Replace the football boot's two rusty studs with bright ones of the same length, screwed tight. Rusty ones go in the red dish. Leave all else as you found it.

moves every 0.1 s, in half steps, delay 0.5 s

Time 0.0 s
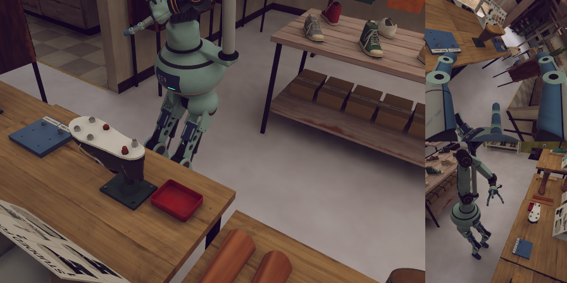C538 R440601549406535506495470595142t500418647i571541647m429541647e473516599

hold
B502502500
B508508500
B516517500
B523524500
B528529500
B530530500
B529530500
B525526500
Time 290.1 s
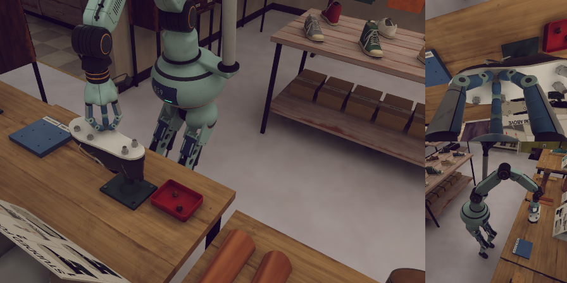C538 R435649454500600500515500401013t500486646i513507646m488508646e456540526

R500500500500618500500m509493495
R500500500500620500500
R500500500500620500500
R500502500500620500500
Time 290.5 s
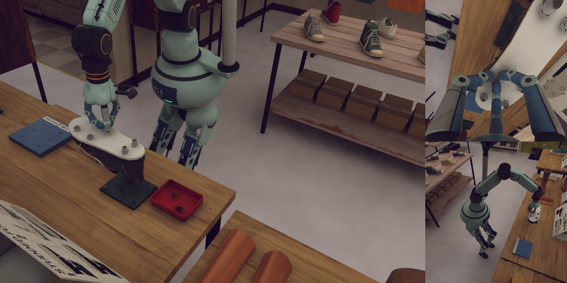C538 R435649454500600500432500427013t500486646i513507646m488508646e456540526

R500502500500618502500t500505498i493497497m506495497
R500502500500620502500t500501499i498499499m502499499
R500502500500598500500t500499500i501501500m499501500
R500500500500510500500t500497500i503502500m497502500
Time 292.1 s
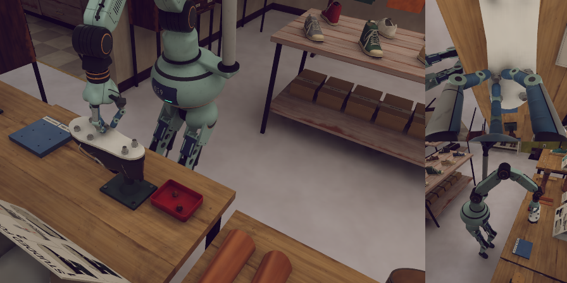C538 R435648454499600499411499455023t500480646i517509646m483510646e456540526

R500500500500380500500t500499501
R500500500500382500500
R500500500500382500500
R500500500500382500500
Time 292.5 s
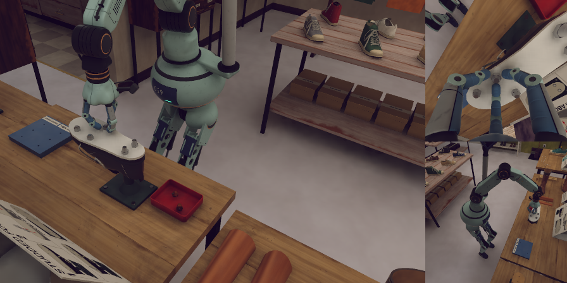C538 R435648454500600500479500402025t500480646i518510646m482510646e456540526

R500502500500380500500
R500502500500380500500
R500502500500380500500
R500500498500380500500t500499500
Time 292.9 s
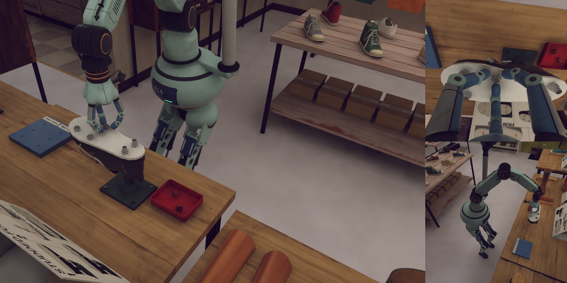C538 R435648454500600500564500423026t500479647i518510646m482510646e456540526

R500500498500380500500t500505500i497498501m503498501
R500502500500382500500
R500502500500392500500t500505500i496498500m504498500
R500502500500434500500t500505500i495497500m505498500
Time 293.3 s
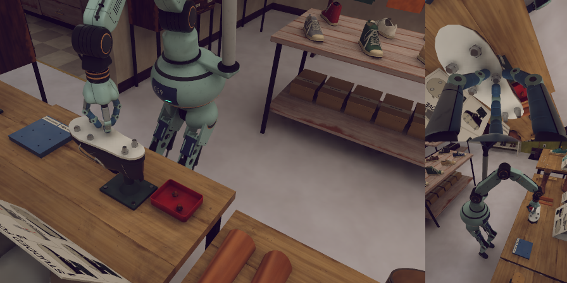C538 R435648454499600500600501501026t500479647i518510646m482510646e456540526

Rt500505500i495497500m505498500
Rt500500499i498499500m501500500
R500502502t500503498i496497497m505498497
R500502502500512500500t500507496i492495495m509496495
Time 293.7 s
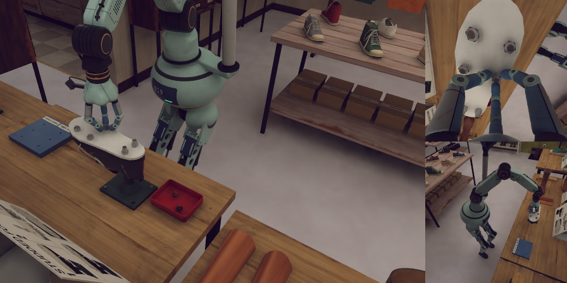C538 R435648454499600500562501579019t500483647i515509647m484508647e456540526

R500502500500552500500t500510496i489494494m511494494
R500502500500594500500
R500500500500612500500
R500500500500614500500
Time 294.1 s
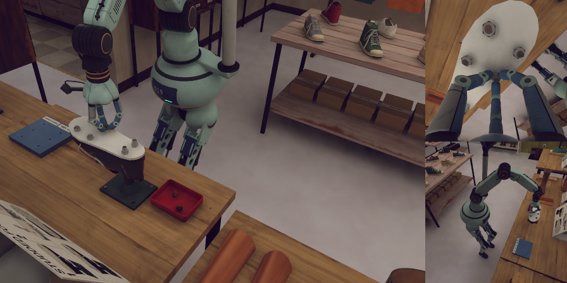C538 R435648454499600500546501589015t500485647i513508647m486507647e456540526

R500502500500614500500
R500502500500614500500
R500500500500614500500
R500502500500614500500
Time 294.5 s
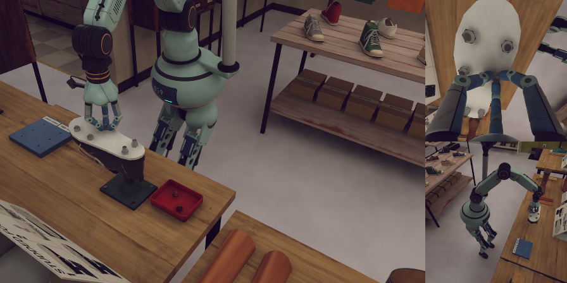C538 R435648454499600500581501558013t500486646i512507646m487507646e456540526

R500502500500614500500
R500502500500612500500
R500502500500612500500
R500502500500614500500
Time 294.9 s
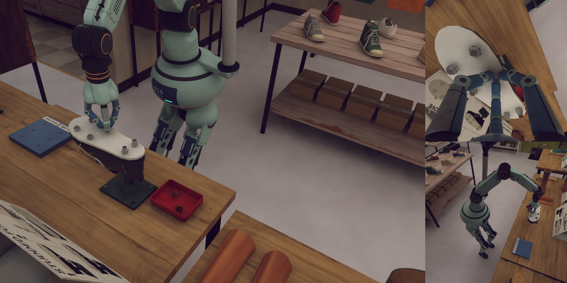C538 R435648454499600500597501476013t500486646i512507646m487507646e456540526

R500504500500614500500
R500506500500614500500
R500510500500616500500
R500512500500614500500m509493494
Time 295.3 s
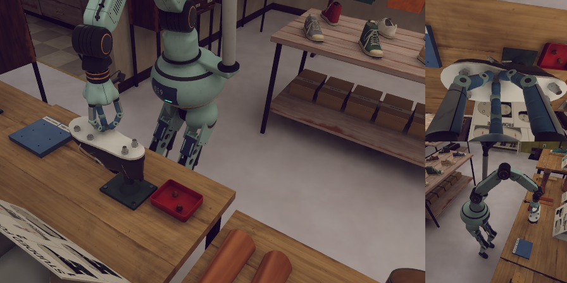C538 R435648454499600500546500411012t500486646i512507646m487507646e456540526

R500512500500616500500
R500514500500604500500
R500514500500562500500
R498514500500520500500
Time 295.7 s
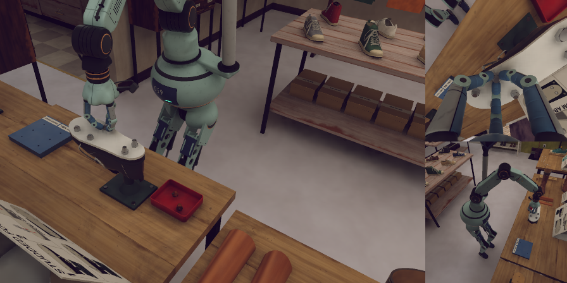C538 R435648454499600500464500407012t500486646i512507646m488507646e456540526

hold
hold
R500514500502518502500t500509495i487495493m511491493
R500514500502536502500t500514493i481491489m517487489
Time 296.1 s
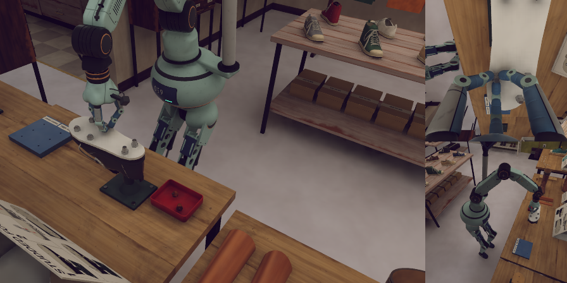C538 R436649454500600499409500459012t500487646i513507646m487507646e456540526

R498512500500540500500i480491488m517487488
R498512500500542500500t500514493
R500512500502542500500
R500512500502542500500
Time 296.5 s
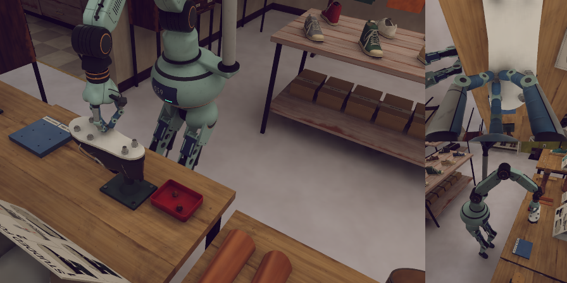C538 R435649454500600499407500464012t500487646i513507646m488507646e456540526

R498512500500542500500
R498512500500544502500
R498512500502544502500i479494489m515485489
R498512498502540500500
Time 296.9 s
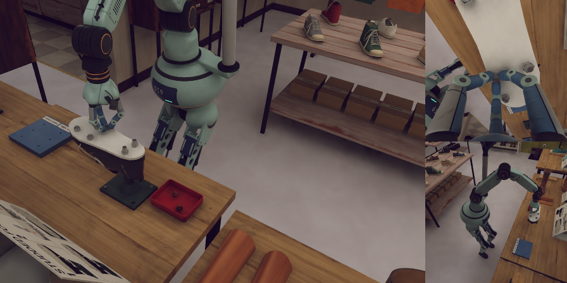C538 R436649454500600499400500494011t500487645i513506646m488507645e456540526

R498512498500526500500
Ri477495488m514483489
hold
hold
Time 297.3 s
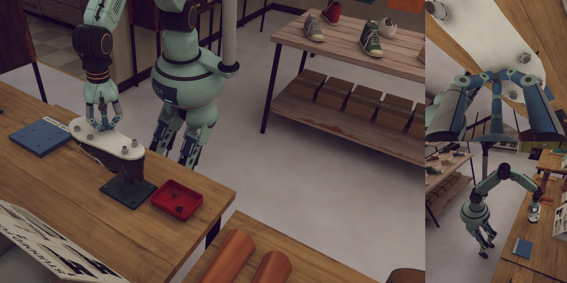C538 R436649454499600499403500526012t500487646i514505646m489508645e456540526

R498502500t500507497i488497495m508492495
R498492500t500499500i500499500m501500500
R498480498t500498500i502501500m498501500
R498468498t500497499i503502499m496502500
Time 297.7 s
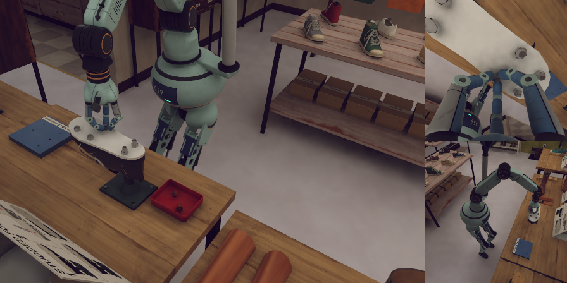C538 R436649454500600499408500540012t500487646i514505646m490509645e456540526

R500462500t500493500i506505500m493503500
R502454502i504505501m493502501
R504442508490498502500t500483501i513510501m484507501
R505428518478494505500t500474501i522515501m476512501
R511416540464490509500t500465501i530519501m468517501
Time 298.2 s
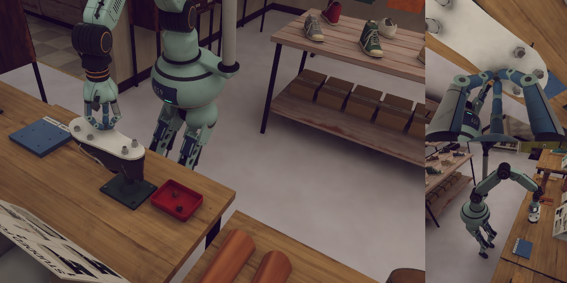C538 R435647454499600499408500540012t500486646i514504646m490509645e456539527

R518406559452484510500t500470500i527517500m472515500
R521406575445480516500
R523414583443480524500m491505499
R523428579449482526500
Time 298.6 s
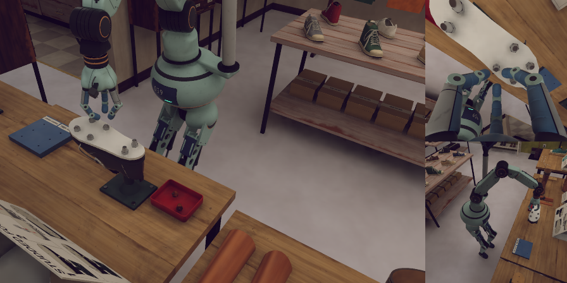C538 R436636454499600496408500540030t500477646i521510646m481512646e458534532

R522442569457484524500
R514460549471490517500
R509476530482494511500
R505490514
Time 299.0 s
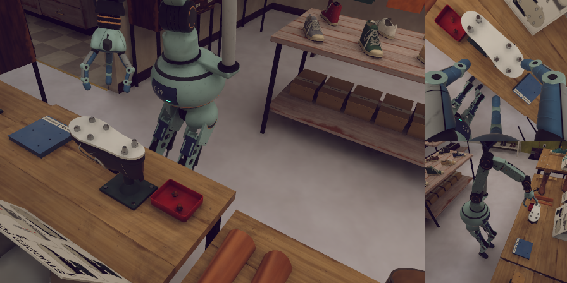C538 R439617464492593463404503529103t500439647i552530647m449529647e466519562

R502498504498500502500
R500500500500500500500
hold
hold
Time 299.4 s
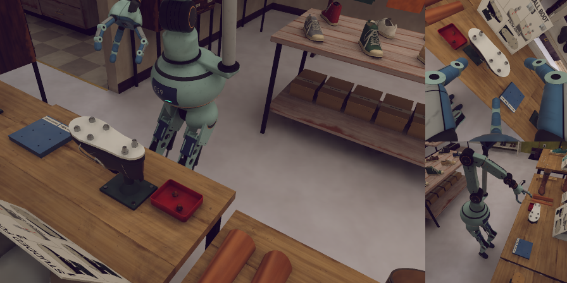C538 R443603478482574435402493518109t500437647i554531647m446531646e475515593

hold
hold
hold
hold
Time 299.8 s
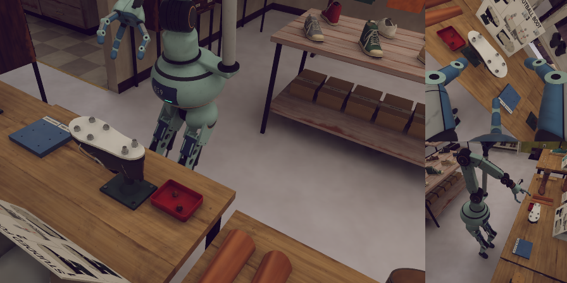C538 R444601480481570431402491517109t500437647i554531647m446531646e476515597

hold
hold
hold
hold
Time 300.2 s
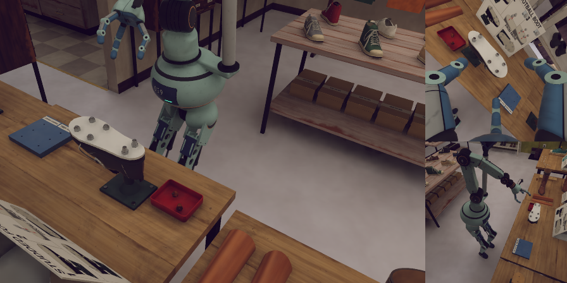C538 R444601480481570431402491517109t500437647i554531647m446531646e476515597

hold
hold
hold
hold
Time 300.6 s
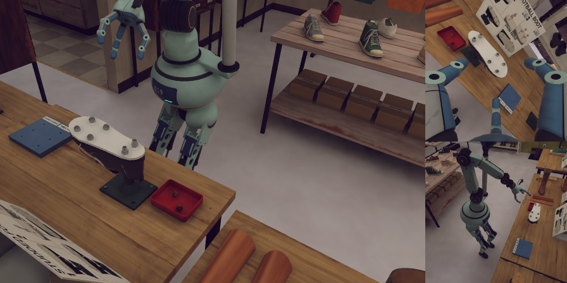C538 R444601480481570431402491517109t500437647i554531647m446531646e476515597

done
